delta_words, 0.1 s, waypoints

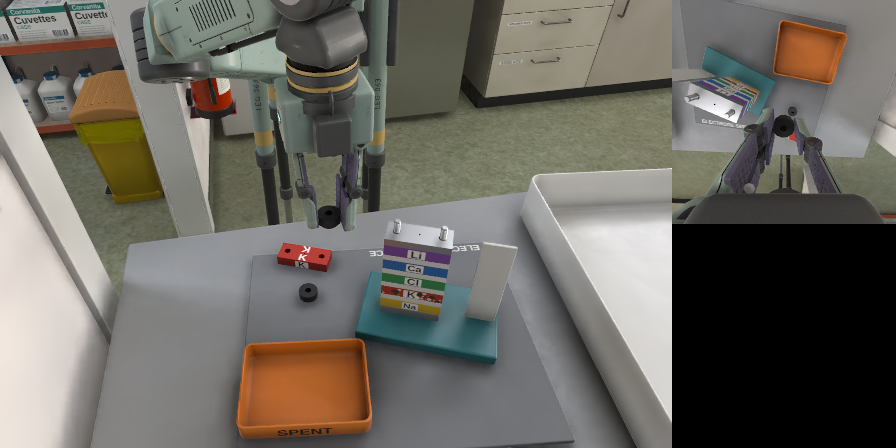R -15 350 413, 0 100 0, -98 0 -22, 25. Base. Camera 559, -1 67 74, 100 2 0

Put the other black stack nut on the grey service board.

R left 47 down 32 cw 10 close 11 B500500500
